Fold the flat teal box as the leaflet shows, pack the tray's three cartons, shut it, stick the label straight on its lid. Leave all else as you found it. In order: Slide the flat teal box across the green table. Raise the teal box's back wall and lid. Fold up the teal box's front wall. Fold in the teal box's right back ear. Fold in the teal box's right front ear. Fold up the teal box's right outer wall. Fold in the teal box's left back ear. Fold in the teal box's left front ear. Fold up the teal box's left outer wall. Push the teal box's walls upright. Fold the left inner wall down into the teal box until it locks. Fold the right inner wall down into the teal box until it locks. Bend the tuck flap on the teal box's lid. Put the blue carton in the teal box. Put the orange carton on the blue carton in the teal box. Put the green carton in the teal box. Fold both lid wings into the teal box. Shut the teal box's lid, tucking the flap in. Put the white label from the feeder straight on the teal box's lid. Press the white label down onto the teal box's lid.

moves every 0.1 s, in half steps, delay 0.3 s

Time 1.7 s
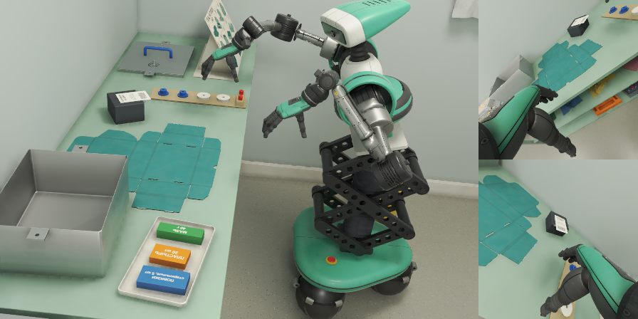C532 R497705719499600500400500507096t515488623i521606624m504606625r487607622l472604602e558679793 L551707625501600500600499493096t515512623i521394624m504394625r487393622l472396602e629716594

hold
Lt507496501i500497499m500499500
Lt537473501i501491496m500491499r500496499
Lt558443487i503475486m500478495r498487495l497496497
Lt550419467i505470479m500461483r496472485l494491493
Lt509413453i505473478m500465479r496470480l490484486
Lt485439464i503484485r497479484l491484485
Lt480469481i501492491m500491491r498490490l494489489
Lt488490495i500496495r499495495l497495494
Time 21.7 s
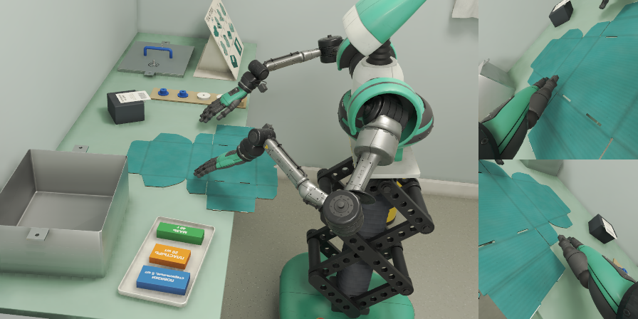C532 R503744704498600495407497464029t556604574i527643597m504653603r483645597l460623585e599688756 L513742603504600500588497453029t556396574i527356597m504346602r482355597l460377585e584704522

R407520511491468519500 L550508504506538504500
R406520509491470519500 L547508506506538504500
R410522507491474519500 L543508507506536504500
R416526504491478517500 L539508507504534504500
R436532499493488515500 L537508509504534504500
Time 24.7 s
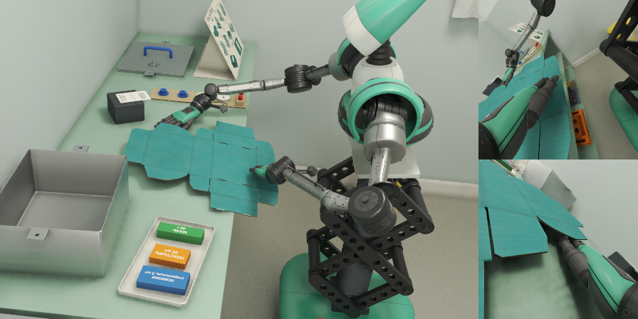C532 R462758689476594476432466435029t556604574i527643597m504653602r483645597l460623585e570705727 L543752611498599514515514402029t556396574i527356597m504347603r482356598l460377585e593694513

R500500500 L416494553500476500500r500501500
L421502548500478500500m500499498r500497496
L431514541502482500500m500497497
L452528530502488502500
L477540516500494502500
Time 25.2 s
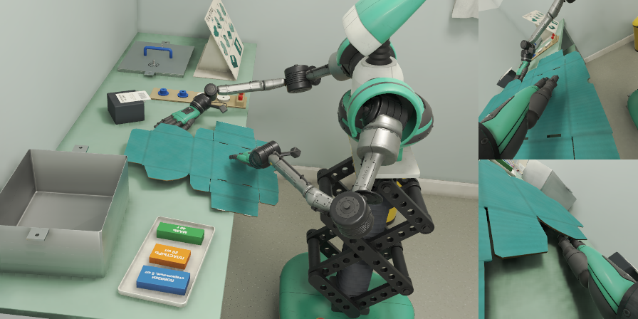C532 R462758689476594476432466435029t556604574i527643597m504653602r483645597l460623585e570705727 L525748622496599513532513406028t556396574i527356597m504349605r483359603l460377585e582708526

L494542504r500501500
L502536500r499498497
L504528498m500500499
Lr499498497
L502518498r499499498
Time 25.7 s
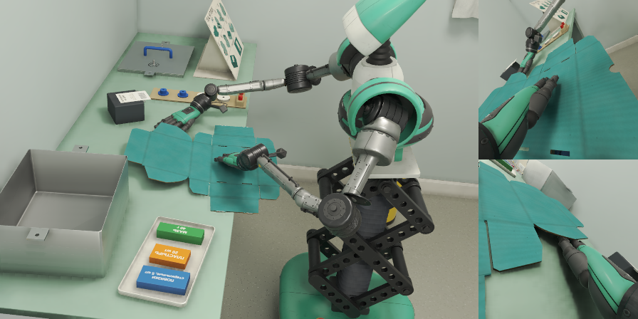C532 R462758689476594476432466435029t556604574i526643597m504653602r483645597l460623585e570705727 L518755627494599515538516409030t556396574i527356597m504345601r483357599l460377585e580713532

Ri501501499 Li500501501r499499498
Li500501502r499499497
R500492498502496500500 Lm500502502r499499497
R500478494502488498500 Li500502502m500503502r499499497
R501458490504478498500 Li500501501m500503502r499499496
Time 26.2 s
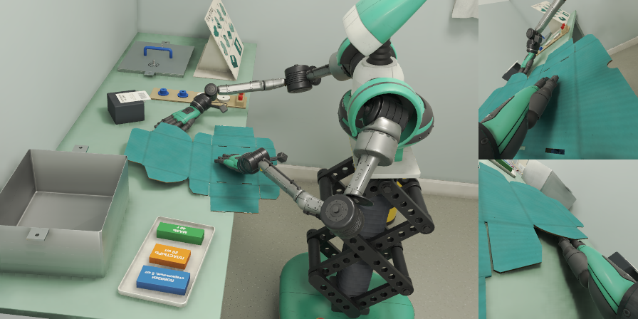C532 R462758689476594476432466435030t556604574i526644597m504653602r483645597l460623585e570705727 L518756627492598517537518409031t556396574i527355596m504344599r483355597l460377585e581714531

R503440486506470496500t502500500i501500500 Lm500502501r499498495
R511430489506466496500 Li500502502m500502500r499498495
R523428492506464496500t502500499 Lm501503502r499501499
R534434495504464498500 Li500504504m501505505r500502502
R542442497502464500500t504500498i499500500 Li500505505m501507507r500503504
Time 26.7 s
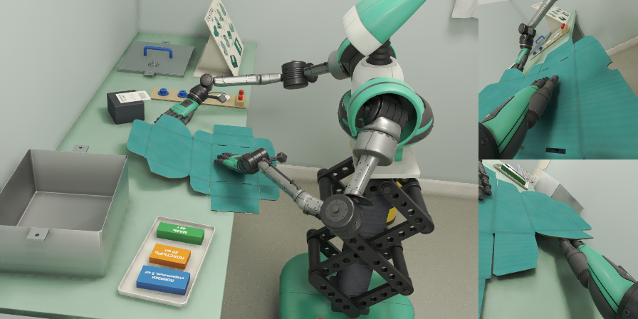C532 R464747687483595475446470422029t554604575i527644596m504653602r483645597l460623585e565700726 L517756627492598517538518409033t556396574i527354594m504342594r482351591l460377585e581714531

R546452495500464500500 Lm501507508r500503505
R548462492500464498500t506499498 Li501506507m501507509r500503505
R552472492500464498500 Li501507508m501507509r500503505
R558480494500466500500t505499498e508492519 Lm501507509r500503504
R564492493500470500500t505499498 Li500505506m500507509r500503503
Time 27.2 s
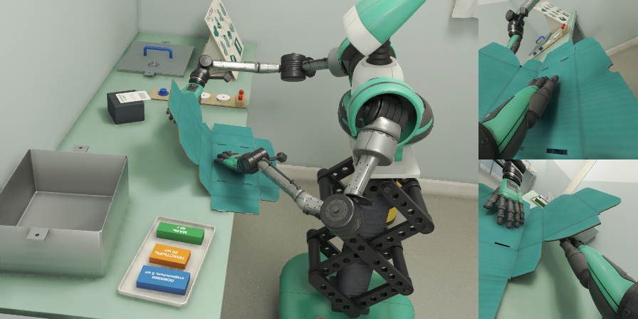C532 R475733685492596473473472408029t554604575i526644597m504653602r483645597l460623585e564695729 L518756627493598517538518409032t556396574i527355594m504343595r482353593l460377585e581714532

R570500495500478498500 Lm500507509r500502503
R574512496500482498500 Li499505506m500507509r500502503
R572522497500484498500
R566530497498486500500t504498500 Lm500507509
R556534498498488500500 Lm500508509r500503503
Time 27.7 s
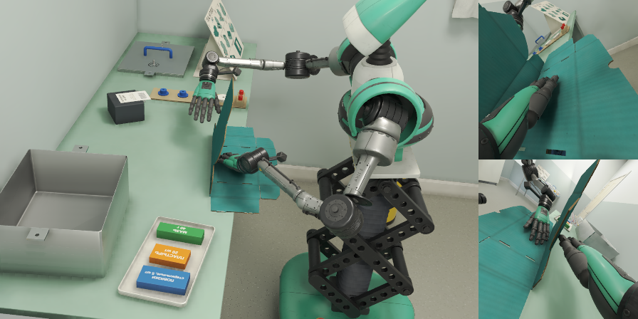C532 R492731683499596473496473404029t556604573i526644597m504653602r483645597l460623585e571696736 L518756627493598517537518409030t556396574i527356596m505345599r482355596l460377585e581714532

R542530499500492498500t504498501 Lm500508510l498499498
R528524500t504498502 Li500505506m500510511
R516516501500498500500 Lm500511512r500501502l498498498
R506510500t506497502 Lm500509511l498499498
Rt507496502 Li501504505m500510511r501502503l498499498
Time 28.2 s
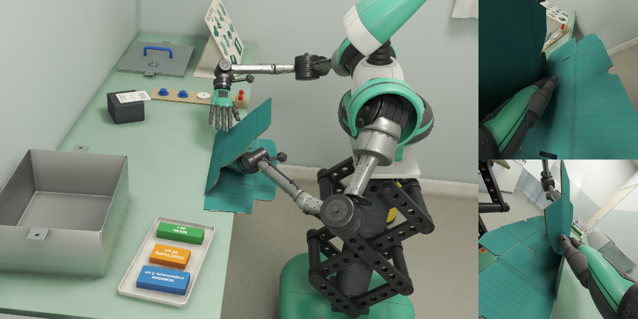C532 R505738683502596472504472404028t554605573i526644597m504653602r483645597l460623585e579699741 L518756627493598517537518409031t556396574i526356596m504344599r482355596l461378586e581714532

Li502504504m501510511r501503504
Rt507496503
Li502506506l498498498
Re502510494 Li502504504r501502503l498498497
Rt502498502e503526486 Lm501510511r501502502
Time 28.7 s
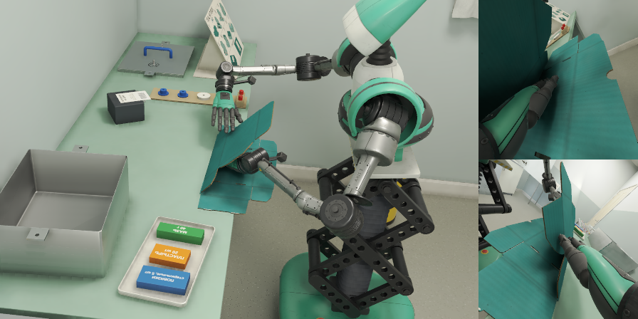C532 R506739683502596471504471404029t555605574i526644597m504653602r483645597l460623585e580700742 L518756627493598517538519409030t556396574i526357597m504344600r482355597l460378586e581714532

Re504536478 Li503504503m500510511
Re504538474 Li503504503m500511511r501503503l498497497
Rt504498501e504538470 Li503504503r501503503
R496500500504502502500t505497501i501499501e504534472 Li503503502
R488492503504510502500e503518486 Li503502501m500513512
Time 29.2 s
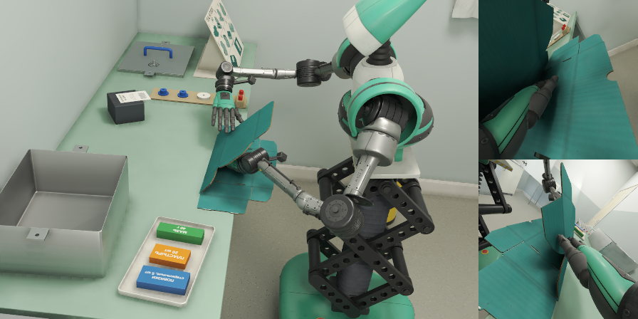C532 R506739683502596471505471404030t557603575i526644596m504653602r483645597l460623585e581706738 L518756627493598517538519409030t556396574i526357598m504345600r482355598l460378586e581714532

R476480506502518502500t503498501 Li503502500r501502502l498497495
R463468509502524502500t501499500 Li503501499m500513512
R451464512502528502500 Li503500498
R437470515500526502500 Li502502499m500514513l500499499
R436480525500518502500t501500500 L504512496i501501499l501502503
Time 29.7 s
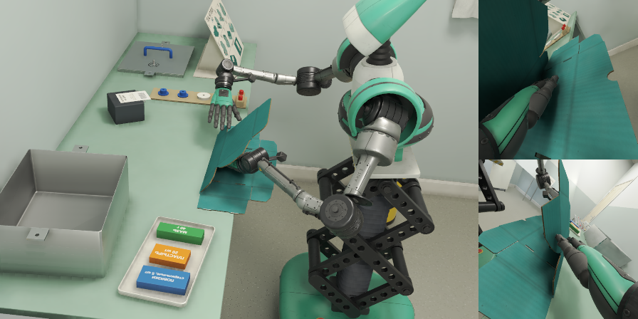C532 R502735684499596472494472404032t560601575i527643597m504653602r483645597l460623585e581709734 L517756627493598517538519409029t556396574i527357597m505346600r483356598l459376583e581714532

R452490550500512500500t500501499 L502504500
R472494574502508500500 L500486502i498499501m500514514l501502503
R487498587502506502500t497502499 L498456504490502495500i498499502m500515513l501501501
R499500588500504502500t497501500 L498434500486506495500i498500502m500513511r500499499
R513504585498504502500t497501500 L497438492478516496500m499502502r499498498
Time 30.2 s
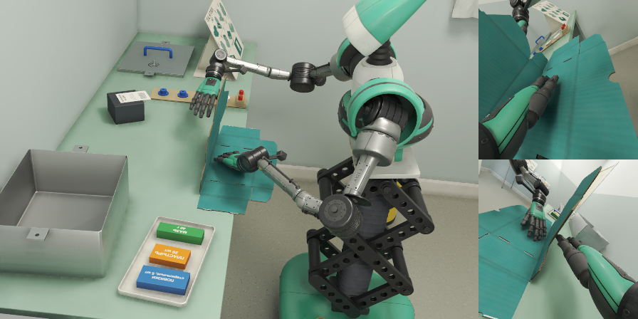C532 R489730695495596473479472406031t559602574i527643597m504653602r483645597l460623585e575705733 L517754628493599516538517409027t556396574i529358595m505350605r483357599l459377585e580714532

R532510572498506500500 L497454484472522496500i499499500m500490492
R567518541496510500500 L495468482470524496500m500489491
R597524511494512502500e620526553 L495472484470524496500m500491491
R612526495492512503500 L495472488469526494500m500494494
R614526491492510503500 L495472488470526496500
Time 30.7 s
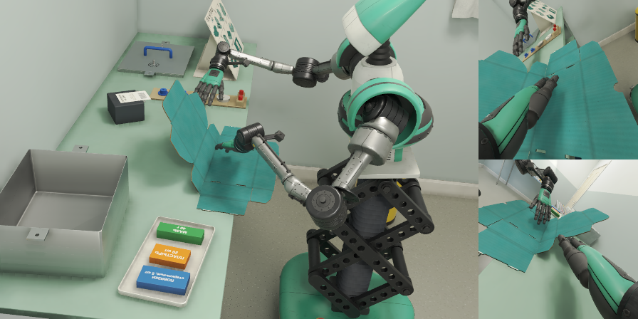C532 R495732714492595471474470408029t556604574i527643597m504653602r483645597l460623585e584704741 L516741624497600496525497403027t556396574i527356597m505352608r482355598l460377585e569708535

R612526491492510503500 L493474492470524496500
R610526492492510503500 L494474494470524496500
R610528492490510501500 L494472498470524496500
R610530492490512501500 L494480498472522496500
R612530492492512501500 L496504500478518498500
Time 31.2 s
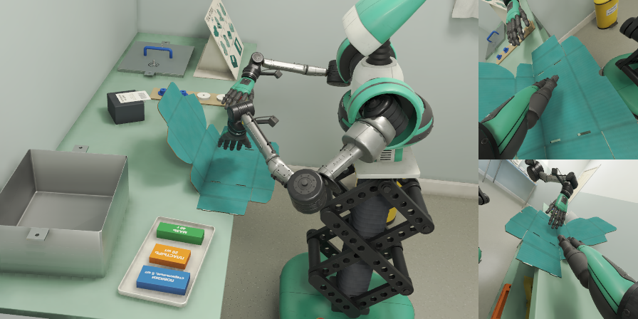C532 R524739712485593467466464413029t556604574i527643597m504653602r483645597l460623585e619706750 L515734621497595470502470405030t556396574i526356597m505346602r482355598l460377585e556702544

R612528492492512503500 L496526498484512497500
R610528492492510503500 L498540494492506499500
R606536492490512503500 L499544488
R591556487488512503500 L499536486
R569578483484512505500e557510426 L499526490
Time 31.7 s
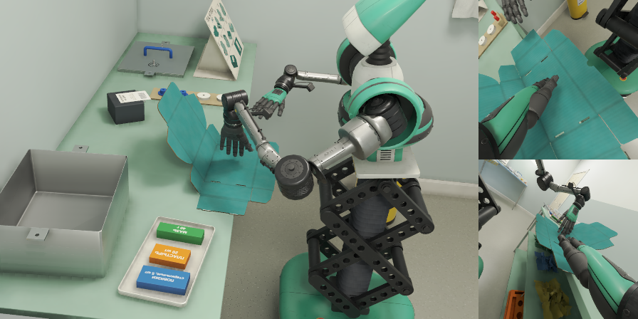C532 R553746710478590462458456420029t556604574i527643597m504653602r483645597l460623585e652708738 L513736620494588454487453413030t556396574i526356597m505346602r482355598l460377585e551700551

R537600481481512509500e521526438 L500522494m499503504
R514604473481510509500 L500518498
R500584448484508507500 Lm499505506
R494556424490506505500 Lm499506507
R491526404 Lm499506507
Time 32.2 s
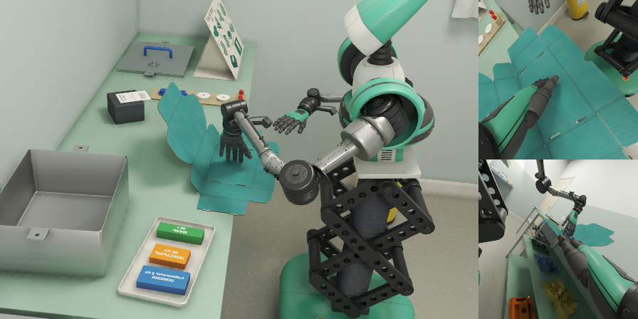C532 R568766705467582453454442433029t556604574i527643597m504653602r483645597l460623585e664713719 L513740618493590458488457410032t556396574i526356597m505342597r482355598l460377585e553701548

R488508397 Lm498506507
R488498393
R488498393e510504469 Lm498506508
R488498393e505502484 Lm498507508
R488496399e501504488 Lm498508509
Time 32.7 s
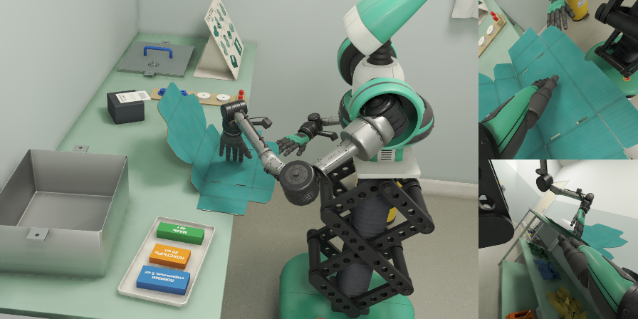C532 R565774680464579450454439436029t556604574i527643597m504653602r483645597l460623585e665718707 L513740618493591459487458410031t556396574i526356597m505344598r482355598l460377585e553701548

R487484415500498500500 Lm499509510
R487472437502496500500
R489458465504496498500
R491448487506496494500 Lm498509511
R488442501509496491500 Lm498510511
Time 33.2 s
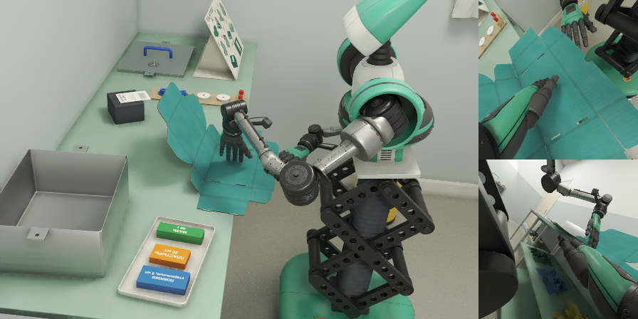C532 R563771656465580451454439435029t556604574i527643597m504653602r483645597l460623585e665719704 L513740618493591459487458410031t556396574i526356597m505344599r482355598l460377585e553701548

R483440507513498491500r499502498 L500516496486500497500m498511511
R473442510515500491500 L496516496485500491500m499509509
R465448511515500493500r499502497l499504495e465520517 L492516497485500481500m499511511
R457456511515500493500r500502498l498506493e453530512 L488516499482500471500m500511512
R451466512514500493500r500501499e443536512 L486514499481500463500m502511512
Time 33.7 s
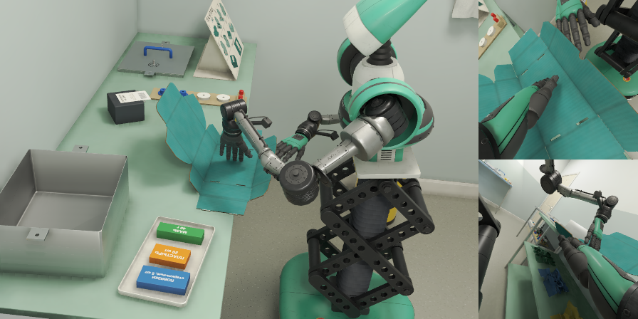C532 R560758656473587458451450428029t556604574i527643597m504653602r482644598l461618591e663719711 L513739618495591459486459410030t556396574i526356597m503345600r482355598l460377585e553701549

R449480514514500493500r500499501l497505494e435536513 L486514499481500459500m503512513
R453490514512500493500l495505494e438530509 L488516499481502465500m504512513
R471496508508500495500l495505493 L496516496484502479500m503513513
Rl494504495 L504516496m503512512
R496502502l494503496
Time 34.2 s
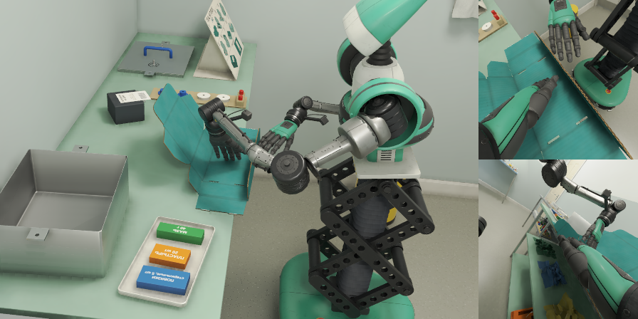C532 R549751659479593469448463423029t556604574i527643597m504653602r482645598l464621587e649727714 L510739619521587456474462411030t556396574i526356597m503345600r483355598l460377585e547699560

Rl494502496 Lm502512512r498500500
R492504505l495501498 L504516496486504495500m503513512
R481508508504502496500l495501498 L500516496485506489500r498500500e488486523
R471512508508502493500l496499500 L500516496485506485500e484480527
R471512508506502494500l495499500 L500516496485504489500m501512511
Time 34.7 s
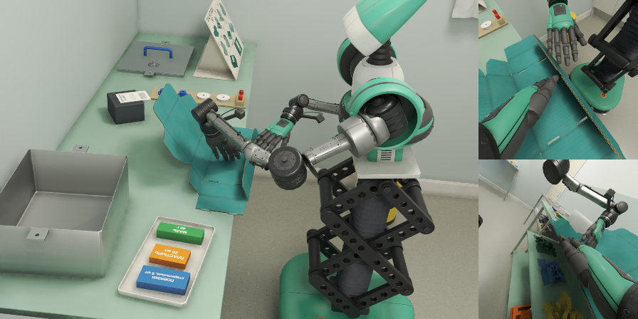C532 R548750659479593470449464422029t556604574i527643597m504653602r482645598l460626581e647727714 L509739619524587456473462411030t556396574i526356597m504346601r483355597l460377585e546699562

R478510506504500494500l496499501 Lm500512511r498501501
Rl497498502 Lm498511511r497502502
Rl498497503
R496506502500502498500l498498502 Lm497510510r496502502
Lm497509508r496502502
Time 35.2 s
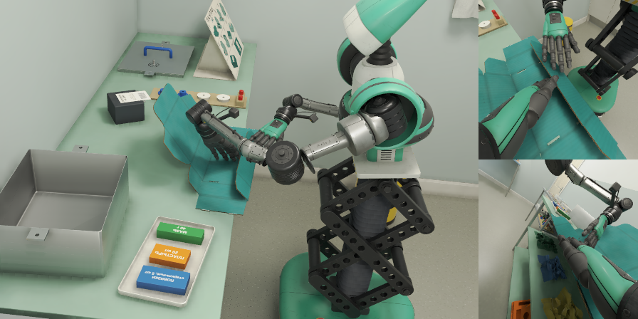C532 R543752660482595474448469421029t556604574i527643597m504653602r483645597l458626581e641730715 L509739619529585455470464412028t556396574i526356597m508349604r484354596l460377585e545696564

Rl499499502 Lm496508508r496502503
R500504502l499497503 Lm496508507
R516498495496502500500l499497504 Lm496507507r497503503
R535498487490504503500l499498503 Lr497505504
R559504481485504507500l500497504 Lm495507506r497504504
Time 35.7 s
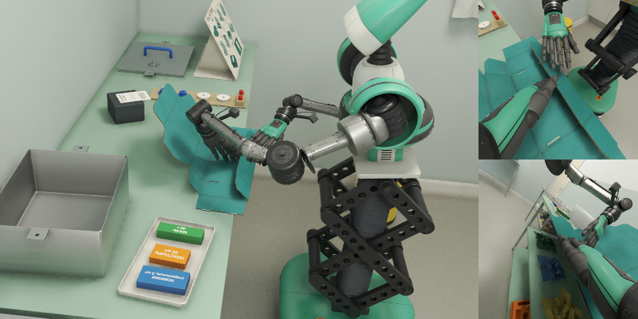C532 R543752660482595474447468421029t556604574i527643597m504653602r482645597l458625582e641730715 L509739619529585455470464412028t556396574i526356597m506349604r482354597l460377585e545696564

R568506497483502509500l501497503e596448491 Lm495506506r497503503
R557502542492502503500l501498503e575444512 Lm494505505
R538496583502500498500e549448532 Lr497504504
R528492604508500493500l501502498e531452538
R524490608509500491500l501502497e527458532 Lm494505505
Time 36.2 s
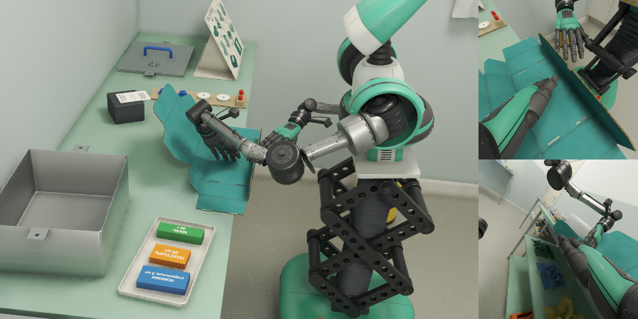C532 R557751660475590465448457426029t556604574i527643597m504653602r482645597l459620588e660719714 L509739619529585455469464412029t556396574i526356597m506348604r482354596l460377585e545696564

R524488610509500491500 Lr498504505
R524488610510498493500 Lm494504504r498505505
R524488610510498493500 Lm493504503r498505506
R516490609509500491500 Lm493503503r499505506
R494488603511498491500 Lr499506506
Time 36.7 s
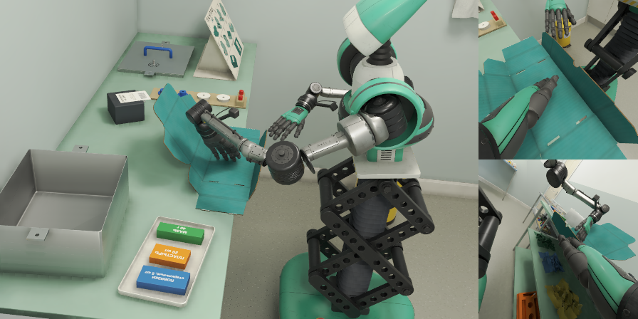C532 R564748688479594471446465424029t556604574i527643597m504653602r482645597l461621588e667708721 L509739619529585455469464412029t556396574i526356597m505348604r482354596l460377585e545696564

R463486591511494491500 Lm493503503r499506506
R427488568511490491500 Lm493503502r499506507
R399490546510488493500 Lm493502502
R390490534510488495500 Lr500506507
R390488530510488495500 Lm493502502
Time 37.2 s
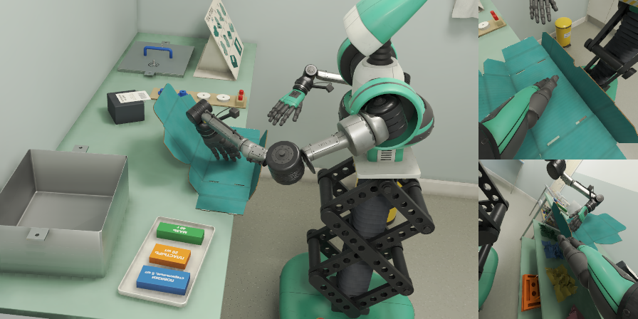C532 R559745712487597479447475419029t556604574i527643597m504653602r482645597l461621588e658707734 L509739619529585455469464412029t556396574i526356597m505348604r481354596l460377585e545696564

R390490528510488495500 Lm492502501r499505506
R390494526506488498500e376452554 Lm492501501r499506506
R397504520502492498500e388476525 Lm492501501r499505506
R403514511498494498500e397522488 Lm492501501
R399524496492492501500 L504516498m492501500
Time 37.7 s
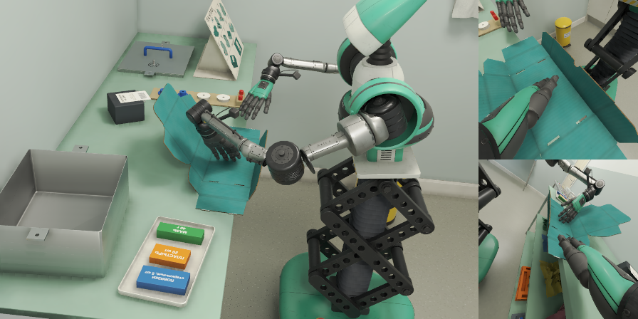C532 R531742720494599485456484411029t556604574i527643597m504653602r482645597l461621588e624699754 L509739619529585455469464412029t556396574i526356597m505348603r482354596l460377585e545696564

R395534486488492501500 Lr500507507
R392538482488492501500 Lr500507507
R394538478488492501500 Lr500507506
R419528458492494501500
R451516436496496500500 Lr499508507
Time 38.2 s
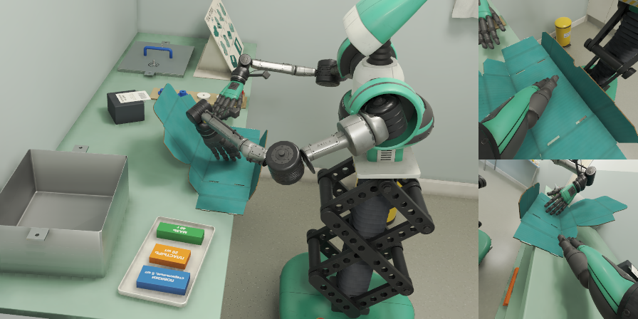C532 R505748720497597478462478410029t556604574i527643597m504653602r482645597l461621588e595707744 L509739619528585455469464412029t556396574i526356597m504347602r482354596l460377585e545696564

R495496438502500496500
R533474455505504492500 Lm494501501
R556460472513510485500i500501499
R564456475516512479500
R560456471518516473500 Lm494500500r499509509
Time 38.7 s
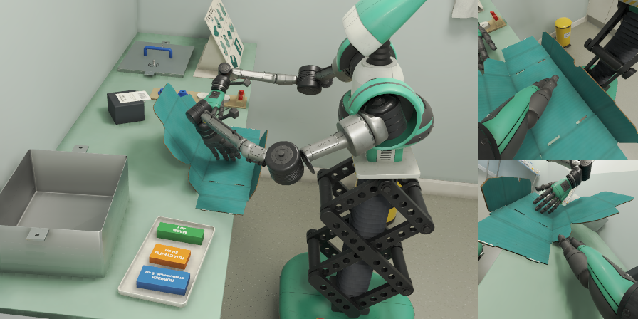C532 R497749707501597476463478410029t556604574i526643597m504653602r482645597l461621588e585710737 L509739619529585455469464412029t556396574i526356597m504347602r483354595l460377585e545696564

R552458466518518471500
R539462461518518471500 Lm495500500
R531464458516518471500 Lr499509510
R523466454516518471500i502500499
R514468451516520473500 Lm495500499
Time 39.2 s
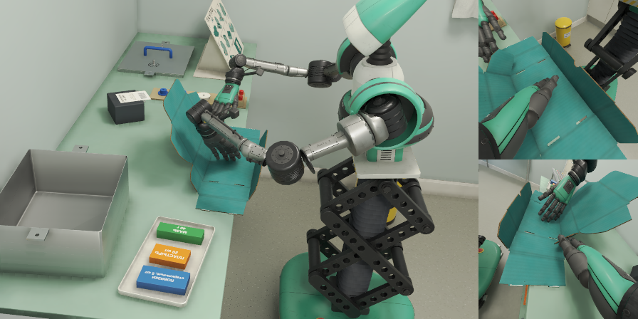C532 R512738699520597491447503415029t556604574i525643597m504653602r482645597l461621588e592705745 L509739619529585455469464412029t556396574i526356597m503347602r482355596l460377585e545696564

R507474457514518477500i503501499 Lr499510511
R503482466509514483500i502501499
R500490480505508492500i502501500 Lm496500500
Lm497501501
R498500498 Lm498501501
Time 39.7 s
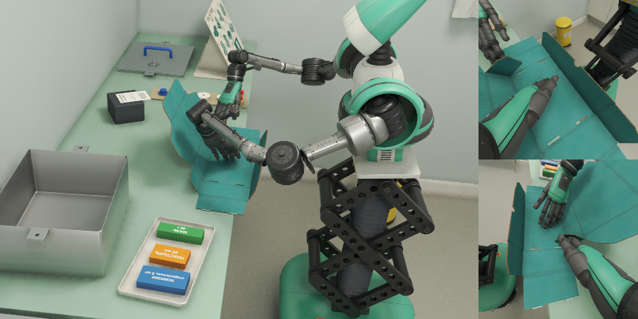C532 R517731689541591498437526427029t556604574i527643597m504653602r482645597l461621588e584704742 L509739619528585455469464412030t556396574i526356597m502346601r483354597l460377585e545696564

Lr498510510
Ri500501499 Lm499501501
Lr497510510
Lm499501501
R498502500l499502497 Lm499501502
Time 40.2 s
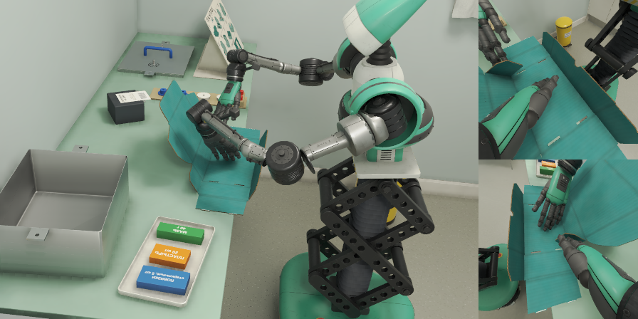C532 R517730687541591498437528428030t556604574i528644597m504653602r482645597l461621587e583704741 L509739619528585455470464412030t556396574i526356597m502346601r483355597l460377585e545696564

Lm500501502
Ri500500499 Lr496510510
Ri500500499l500502498 Lm501500500
hold
Ri500501498m500501500l500502497 Lm500500499
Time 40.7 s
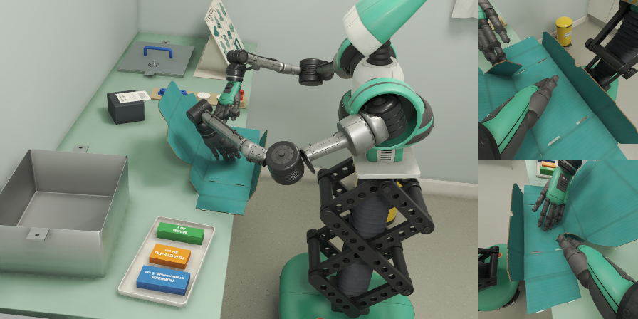C532 R517730687541591498437527428030t556604574i527644597m504653602r482645597l460621588e583704741 L509739619528585455470464412030t556396574i526356597m503346602r483355597l460377585e545696564

R498500500500500498500
R508496505498500500500m501500501 Lm500501501r495510509
R525486514496500502500m501500500 Lm501501502
R548478530494498504500
R567472543490498507500i500502497l499502498 Lr495511510
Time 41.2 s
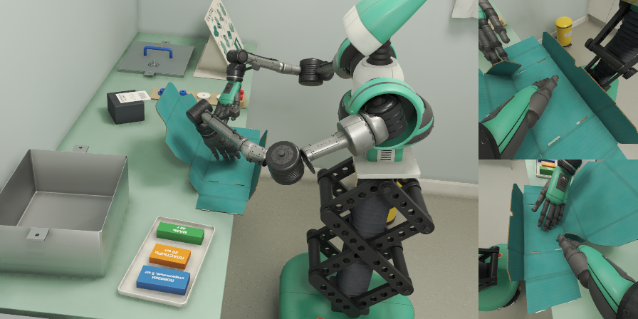C532 R517730688541591498437527428028t556604574i527641600m503653602r482645597l461621587e584704742 L509739619528585455470464412030t556396574i526356597m504346601r484355597l460377585e545696564

R572482547489498509500e599456561 Lm501501501r494511510
R566500545489498509500l500502497e599436559 Lr494511511
R557514542489500509500i500503496l500502497e596422551 Lr494512511
R549520536490500507500l500500499e585424538
R540516529492498507500e570448521 Lm500501501r494511511
